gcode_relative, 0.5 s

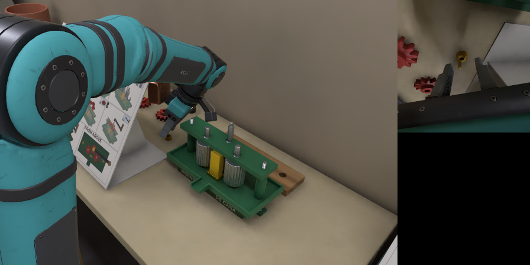R 523 368 32, -29 33 -90, -86 -50 9, 40. Base. Camera 88 -318 591, 51 64 -57, 80 -60 4

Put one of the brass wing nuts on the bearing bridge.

G91 G1 X0.1 Y0.0 Z-4.9
